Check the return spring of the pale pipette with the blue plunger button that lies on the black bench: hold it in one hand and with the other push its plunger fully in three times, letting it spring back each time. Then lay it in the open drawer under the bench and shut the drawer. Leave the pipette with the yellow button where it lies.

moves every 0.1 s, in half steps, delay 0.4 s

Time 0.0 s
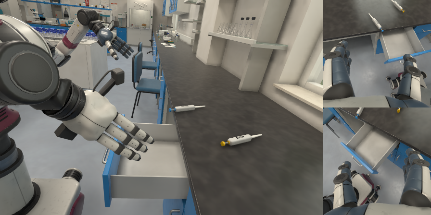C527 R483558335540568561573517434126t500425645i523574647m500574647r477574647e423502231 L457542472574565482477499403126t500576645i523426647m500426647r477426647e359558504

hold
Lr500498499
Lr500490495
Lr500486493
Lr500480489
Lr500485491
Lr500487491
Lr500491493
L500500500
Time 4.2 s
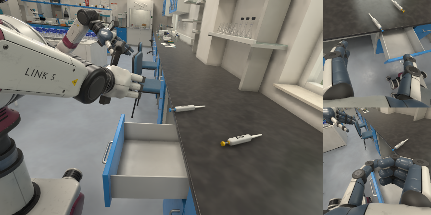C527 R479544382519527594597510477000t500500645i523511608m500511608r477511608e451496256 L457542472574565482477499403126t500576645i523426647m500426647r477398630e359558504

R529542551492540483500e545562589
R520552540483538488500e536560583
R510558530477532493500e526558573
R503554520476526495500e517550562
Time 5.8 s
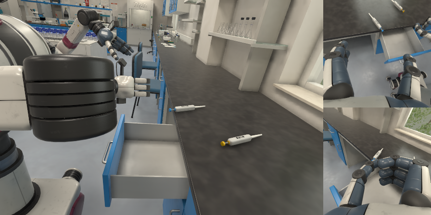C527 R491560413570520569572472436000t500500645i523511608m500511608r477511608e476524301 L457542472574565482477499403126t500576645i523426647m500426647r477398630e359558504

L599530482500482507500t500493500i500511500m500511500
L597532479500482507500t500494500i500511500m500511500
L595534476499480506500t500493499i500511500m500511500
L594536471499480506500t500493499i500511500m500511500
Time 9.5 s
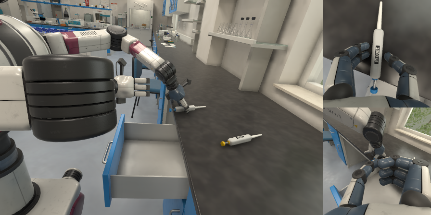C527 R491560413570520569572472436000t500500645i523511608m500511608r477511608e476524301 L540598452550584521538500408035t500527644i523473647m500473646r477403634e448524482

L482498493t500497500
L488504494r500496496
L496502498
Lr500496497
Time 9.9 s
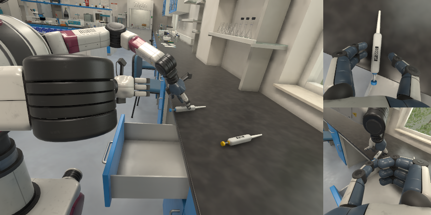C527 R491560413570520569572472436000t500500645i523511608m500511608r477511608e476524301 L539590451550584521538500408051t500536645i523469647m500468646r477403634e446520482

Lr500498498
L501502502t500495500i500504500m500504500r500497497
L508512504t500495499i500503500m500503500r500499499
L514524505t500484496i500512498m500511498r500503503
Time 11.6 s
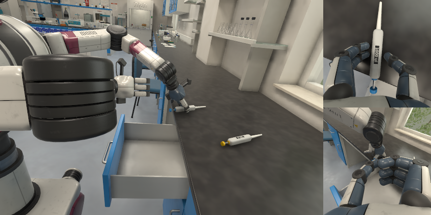C527 R491560413570520569572472436000t500500645i523511608m500511608r477511608e476524301 L540598452550584521538500408035t500526645i523473647m500473647r477400631e448524481

L487476493t500497500
L484496492500498500500
L489504496
L496504498
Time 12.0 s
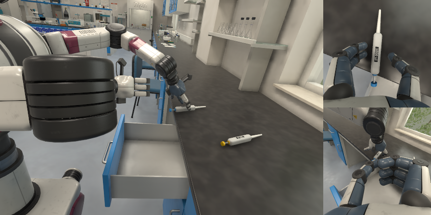C527 R491560413570520569572472436000t500500645i523511608m500511608r477511608e476524301 L539591451550584521538500408051t500537645i523469647m500468647r477400631e447522482

hold
hold
L508510504t500496500i500504500m500504500r500498498
L515524506t500495500m500505500
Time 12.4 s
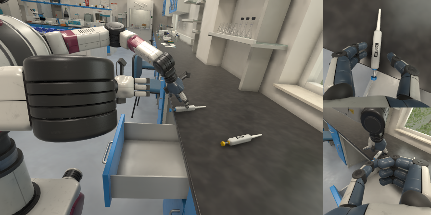C527 R491560413570520569572472436000t500500645i523511608m500511608r477511608e476524301 L537589450550584521539500408049t500534645i523468647m500468647r477400631e445520483

L516534508t500497500i500502500m500502500
L512536506t500487497i500510498m500510498r500500499
L507528502t500495499i500504499m500504499r500497498
L503520500t500488497i500509498m500510498r500499499
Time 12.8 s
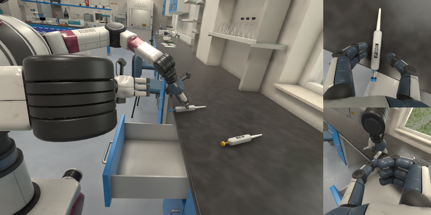C527 R491560413570520569571472436000t500500645i523511608m500511608r477511608e476524301 L538591451550584521539500408045t500532645i523470647m500469647r477400631e446521483

Lt500504501i500497501m500497501r500496496
L500504500i500496501
Lt500508502
Lt500507502
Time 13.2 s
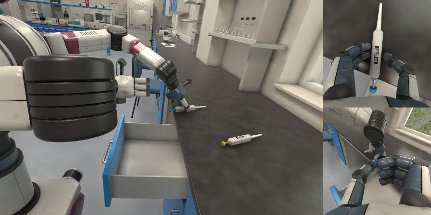C527 R491560413570520569572472436000t500500645i523511608m500511608r477511608e476524301 L540598451550584521539500408030t500524644i523477646m500476646r477402633e448524481

Lt500507501r500493494
L500502500
Lt500499501i500504500m500504500r500496496
Lt500496500m500505500
Li500504500
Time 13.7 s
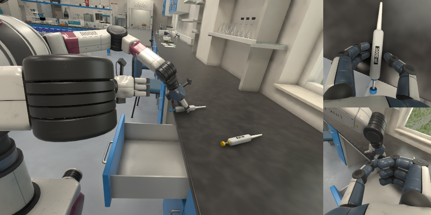C527 R491560413570520569572472436000t500500645i523511608m500511608r477511608e476524301 L540598452550584521539500408034t500526644i523474646m500474646r477402633e448524481

Lt500495500i500504500m500505500
Lt500495500i500504500m500505500
Lt500495500i500504500m500505500
Lt500495500i500504500m500505500
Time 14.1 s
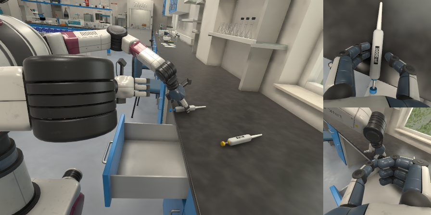C527 R491560413570520569572472436000t500500645i523511608m500511608r477511608e476524301 L540598451550584521539500408034t500528645i523476646m500476647r477399631e448524481

Lt500495500i500504500m500505500
Lt500495500i500504500m500501500
Lt500500499i500504501
Lt500494498i500503499m500506498
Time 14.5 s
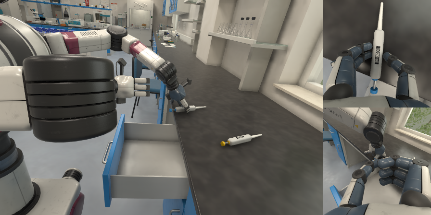C527 R491560413570520569572472436000t500500645i523511608m500511608r477511608e476524301 L540598451550584521539500408026t500524645i523480646m500481647r477402633e448524481

Lt500481493i500513495m500516494r500499499
Lt500470486i500521490m500524490r500502501
Lt500467483i500523489m500526488r500504503
Lm500527487r500505503
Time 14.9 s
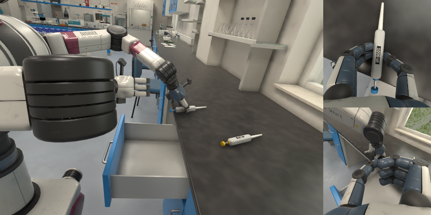C527 R491560413570520569572472436000t500500645i523511608m500511608r477511608e476524301 L540598451550584521539500408022t500522645i523483647m500482647r477402633e448524481

Lm500528487r500504503
Lr500504503
hold
hold
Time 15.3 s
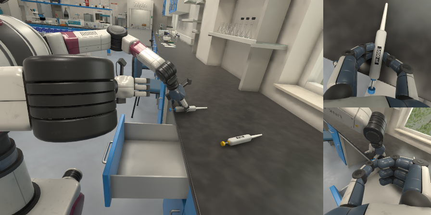C527 R491560413570520569572472436000t500500645i523511608m500511608r477511608e476524301 L540598451550584521539500408018t500519644i523486646m500484647r477406636e448524481

R506506501499504498500 L502490499
R510510500499506498500 L500474497
R514516499500510500500 L501452492499502498500
R517520499500512500500 L498438481499506498500t500474487i500518491m500524489r500502501
R518524501500512500500 L498436458500510500500t500477489i500517492m500522490
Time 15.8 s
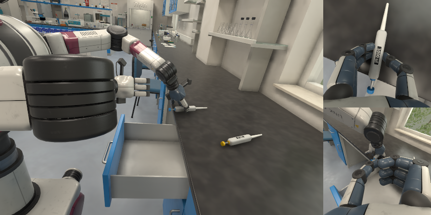C527 R491560413570520569572472436000t500500645i523511608m500511608r477511608e476524301 L540598452550584522539501408017t500519644i523486646m500484647r477407638e448524481

R520524500500514500500 L499444433500516500500t500474487i500519491m500525489
R522524499500514500500 L499454413500520500500t500471485i500521490m500527487
R520524500500514500500 L497466407500522500500t500470484i500522489m500528486r500496497e520486470
R520522500500514500500 L497472404500524500500e523492467
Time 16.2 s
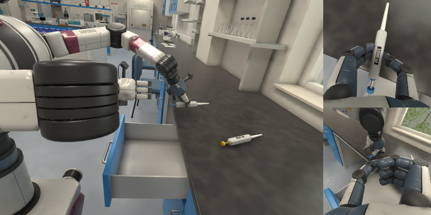C527 R494563413574520564567472431000t500500645i523511608m500511608r477511608e477527304 L540589449551584520537500407017t500519644i523486646m500484647r477411640e447520481

R518522501500512500500 L498476406498524501500
R517520499500512500500 L499478420498520501500
R514514499500510500500 L500480437500516500500
R507510500500506500500 L498486454500512500500
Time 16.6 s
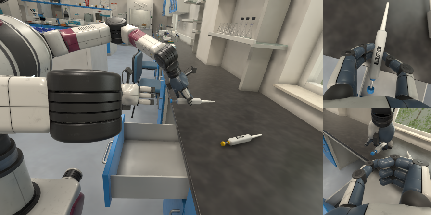C527 R499568412580519556560472425000t500500645i523511608m500511608r477511608e477531309 L539579433553584513524500403017t500519644i523486646m500484647r477416643e450515476

R507508500500504500500 L499492468500508500500
L499496483
R500502500
hold
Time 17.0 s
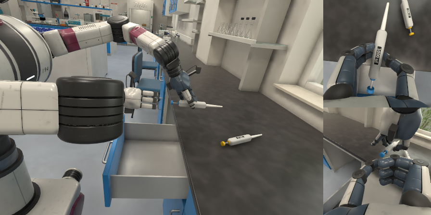C527 R503572412585519550553472420000t500500645i523511608m500511608r477511608e477534312 L539574415554584505509500400017t500519644i523486646m500484647r477416643e454513469

hold
R517504499
R536506501
R543504497
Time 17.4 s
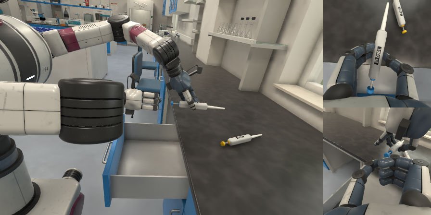C527 R504573412586519548552472419000t500500645i523511608m500511608r477511608e477535313 L539573411554584504506500400017t500519644i523486646m500484647r477416643e455512467

R540500497
R535498496
R530500497
R526500495
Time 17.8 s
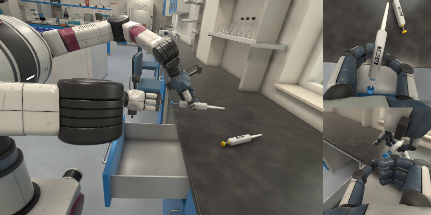C527 R507574412586519548552472419000t500500645i523511608m500511608r477511608e477535312 L539573411554584503506500400017t500519644i523486646m500484647r477416643e455512467

R530498493
R530498493
R527500492500502500500
R521500494
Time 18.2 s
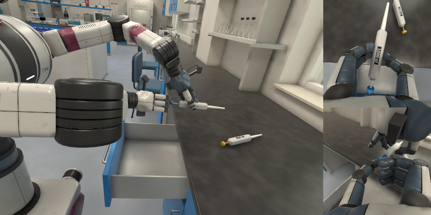C527 R515574412585519548552472419000t500500645i523511608m500511608r477511608e477534310 L539573411555584503506500400017t500519644i523486646m500484647r477416643e455512467

Rt500504499
hold
R512500496
R509500496t500507498
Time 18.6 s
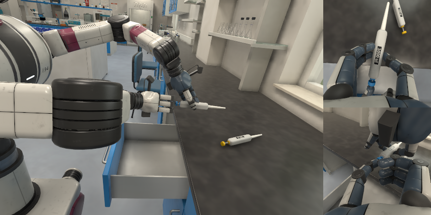C527 R519574411585520549552472420000t500498646i523511608m500511608r477511608e477534309 L539573411555584503506500400017t500519644i523486646m500484647r477416643e455512467

R497500500
R484500505t500508497
R472500506t500508497e498510511
R469502506
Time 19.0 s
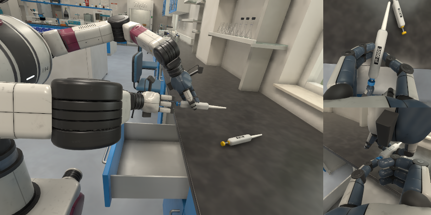C527 R519574411585520549553472420000t500496646i523511608m500511608r477511608e477534308 L540573411555584503506500400017t500519644i523487646m500484647r477416643e455512467

R481502502
R493500500t500502499
Rt500497501
Rt500496501
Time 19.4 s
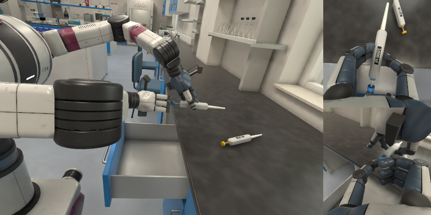C527 R515574411585520548552472419000t500500645i523511608m500511608r477511608e477534310 L539573411555584503506500400017t500519644i523486646m500484647r477416643e455512467

R501500502
R510500500
R519502498
R525500496 Lt500470485m500529486
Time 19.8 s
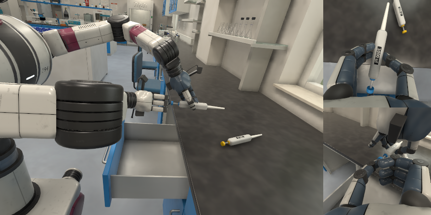C527 R513574412586519548551472419000t500503644i523511608m500511608r477511608e477535310 L539573411554584503506500400017t500519644i523486646m500484647r477416643e455512467

R528500494
R527498492
R525498493
R519500495
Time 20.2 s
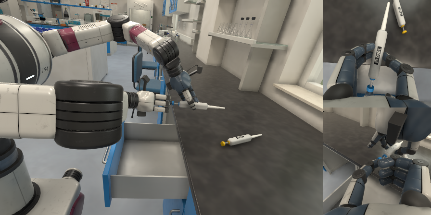C527 R515574412586520548552472419000t500500645i523511608m500511608r477511608e477535310 L539573411555584503506500400017t500519644i523486646m500484647r477416643e455512467

R512500496
Rt500503499
Rt500504499
R508500497
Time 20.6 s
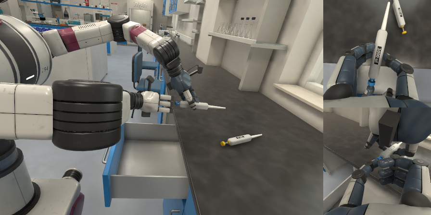C527 R519574411585520548552472420000t500498645i523511608m500511608r477511608e477534309 L540573411555584503506500400017t500519644i523487646m500484647r477416643e455512467

R497500500t500505499
R485500504
R475500507t500505499
R472502506
R481500502t500503499
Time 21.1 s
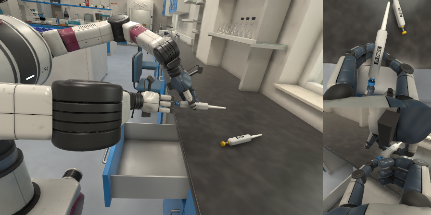C527 R519574411585519548552472420000t500498646i523511608m500511608r477511608e477534308 L540573411555584503506500400017t500519644i523486646m500484647r477416643e455512467

R493500500t500501499
R498500501t500498500
hold
hold
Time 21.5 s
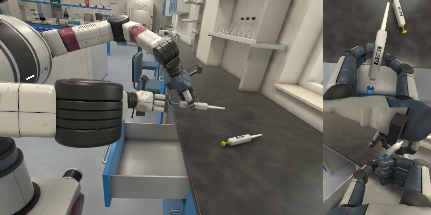C527 R513574412586519548552472419000t500502645i523511608m500511608r477511608e477535311 L539573411554584503506500400017t500519644i523486646m500484647r477416643e455512467

R509500498
R519498498t500499500
R526498495
R530498493 Lm500530485
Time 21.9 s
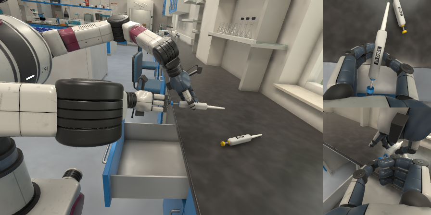C527 R513574412586519548551472419000t500501645i523511608m500511608r477511608e477535311 L539573411554584503506500400017t500519644i523486646m500484647r477416643e455512467

R528500491
R527500492t500501500
R521500494
Rt500503499
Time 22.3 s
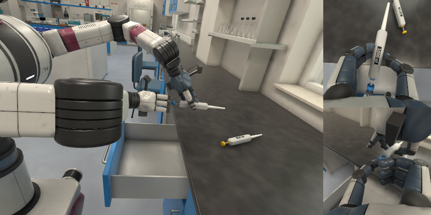C527 R516574412586520548552472419000t500500645i523511608m500511608r477511608e477534310 L539573411555584503506500400017t500519644i523486646m500484647r477416643e455512467

Rt500504499
Rt500505499
R509500496t500506498
R496500501
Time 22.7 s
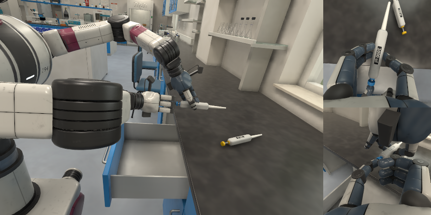C527 R519574411585520549552472420000t500497646i523511608m500511608r477511608e477534309 L540573411555584503506500400017t500519644i523487646m500484647r477416643e455512467

R481500505t500506498
R465500507t500506498
R460502508t500505498e500510513 L494500499500502500500
R467506515 L486500495500508500500
R470512523t500499500 L475502494502516499500
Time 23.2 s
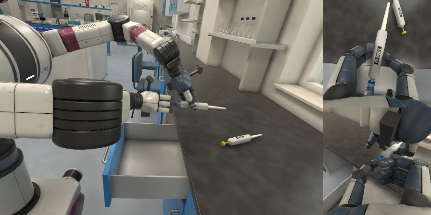C527 R518574411585520549552472420000t500499646i523511608m500511608r477511608e477534309 L540573411555584503506500400017t500519644i523487646m500484647r477416643e455512467

R460522510503502500500t500497501 L463502491502526499500
R446532491505502504500 L453502488503534498500
R444536470507502502500 L451504485504538499500
R447534457507502502500 L451506485503538500500
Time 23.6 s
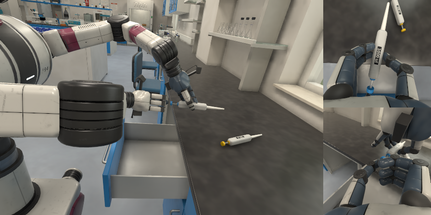C527 R510575414586520548552472419000t500504644i523511608m500511608r477511608e477536312 L537573410555584501502500400017t500519644i523487646m500484647r477416643e454512468

R448532452507502502500 L450506488503536500500
R447532450507502502500 L450504488503536498500
R447532450507502502500 L452504486503538498500
R447530450505502504500 L452506486503538500500e476514531
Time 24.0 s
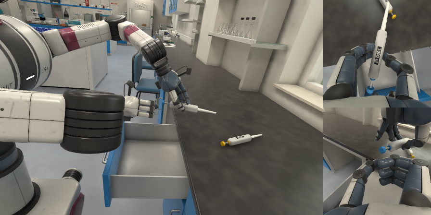C527 R499582410586519548551476418000t500501645i523511608m500511608r477511608e476541314 L528574407555583490477503403017t500519644i523487646m500484647r477416643e450512475

R448528449505502504500 L450508488503536500500
R448530449507502502500e493540478 L449512486503536500500
R448534452506502501500 L451520485503538500500
R449536453504502502500 L453530485503538498500
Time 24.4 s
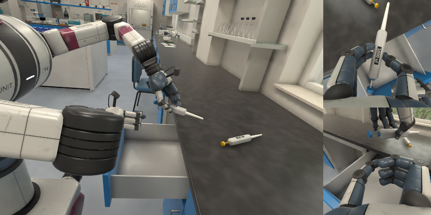C527 R488588400586519548551481416000t500501645i523511608m500511608r477511608e476547309 L517575404552583477451506413017t500519644i523487646m500484647r477416643e444513482

R449532453505502504500 L456550488503534498500
R448526449507502502500 L457570487503530500500
R449524446506502501500e480558470 L471590492501522502500
R450526448504502502500e468578451 L486600498500512500500
